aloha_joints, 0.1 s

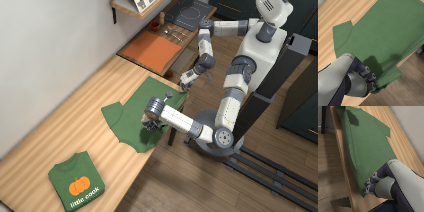R joints 76 -14 -91 104 -134 84 -107, 300 249 880, -7 -3 -100, 69 72 -7, 0, tips 17 40 126, 22 53 126, 9 52 128, -13 47 122, -27 49 110. L joints -40 70 61 96 87 -104 -18, 301 588 941, -47 -4 -88, -87 22 45, 0, tips 13 -39 125, 22 -49 125, 4 -50 126, -12 -47 122, -28 -49 109. Torso joints 632. Base. Camera 71 1080 1917, 24 -51 -83, -85 -52 7
[-0.695, 1.226, 1.066, 1.674, 1.525, -1.814, -0.315, 0.00, 0.013, -0.039, 0.125, 0.022, -0.049, 0.125, 0.004, -0.050, 0.126, -0.012, -0.047, 0.122, -0.028, -0.049, 0.109, 1.324, -0.251, -1.588, 1.818, -2.335, 1.465, -1.876, 0.00, 0.017, 0.040, 0.126, 0.022, 0.053, 0.126, 0.009, 0.052, 0.128, -0.013, 0.047, 0.122, -0.027, 0.049, 0.110, 0.632, 0.000, 0.000, 0.000]

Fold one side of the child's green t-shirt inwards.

[-0.687, 1.287, 1.010, 1.633, 1.552, -1.761, -0.301, 0.00, 0.019, -0.071, 0.110, 0.019, -0.030, 0.117, 0.005, -0.041, 0.121, -0.012, -0.047, 0.122, -0.028, -0.050, 0.109, 1.320, -0.224, -1.560, 1.794, -2.293, 1.434, -1.920, 0.00, 0.019, 0.078, 0.109, 0.019, 0.032, 0.117, 0.005, 0.039, 0.121, -0.013, 0.048, 0.122, -0.027, 0.049, 0.110, 0.631, 0.000, 0.000, 0.000]
